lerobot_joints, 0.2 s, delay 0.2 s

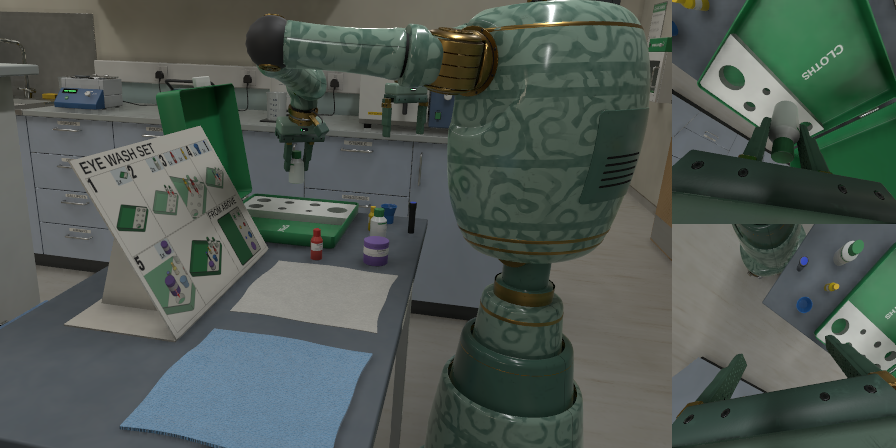R joints 108 14 -99 102 -110 99 -124, 412 -8 1052, 0 0 -100, 0 100 0, 110. L joints 105 57 -114 111 97 -71 63, 497 268 973, 28 -7 -96, 27 96 1, 36. Torso joints 356. Base. Camera -638 1033 1249, 75 -59 -30, -61 -79 3
{"right_j1.pos": 108.1, "right_j2.pos": 14.4, "right_j3.pos": -98.9, "right_j4.pos": 101.7, "right_j5.pos": -109.8, "right_j6.pos": 98.5, "right_j7.pos": -124.5, "right_grip.pos": 100, "left_j1.pos": 105.4, "left_j2.pos": 56.5, "left_j3.pos": -113.8, "left_j4.pos": 111.1, "left_j5.pos": 96.6, "left_j6.pos": -71.3, "left_j7.pos": 62.5, "left_grip.pos": 33, "t1.pos": 355.7, "forward.pos": 0.0, "left.pos": 0.0, "turn_left.pos": 0.0}

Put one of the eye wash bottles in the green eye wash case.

{"right_j1.pos": 108.1, "right_j2.pos": 14.4, "right_j3.pos": -99.0, "right_j4.pos": 101.6, "right_j5.pos": -109.8, "right_j6.pos": 98.5, "right_j7.pos": -124.6, "right_grip.pos": 100, "left_j1.pos": 105.0, "left_j2.pos": 54.5, "left_j3.pos": -113.5, "left_j4.pos": 107.9, "left_j5.pos": 97.4, "left_j6.pos": -71.3, "left_j7.pos": 63.5, "left_grip.pos": 29, "t1.pos": 355.7, "forward.pos": 0.1, "left.pos": 0.2, "turn_left.pos": 0.0}
